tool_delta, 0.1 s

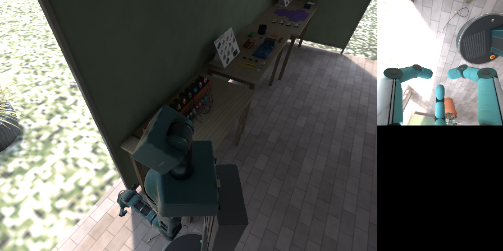R -376 1291 528, -9 99 -6, 64 1 -77, 33, tips 0 -25 136, 21 12 136, -21 12 136. Base. Camera 2154, -1 73 68, 100 1 0

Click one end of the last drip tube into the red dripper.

R516483500500502506501t500500500i500500500m500500500 B500500500
